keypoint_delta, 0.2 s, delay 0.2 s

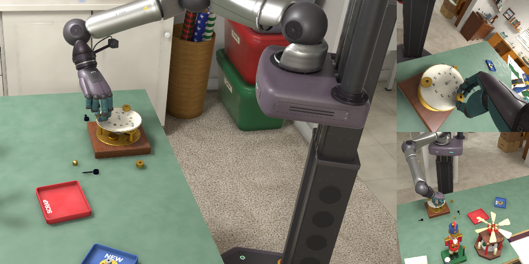R -186 879 1426, -1 100 0, 60 0 -80, 14, tips 15 32 124, 25 61 126, 6 60 125, -9 41 58, -22 41 52. Base. Camera 977, 6 54 84, 99 -11 0

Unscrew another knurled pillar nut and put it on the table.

R499499499502501472501501530t502517495i497488496m500493497r499502499l500500499 B500500500
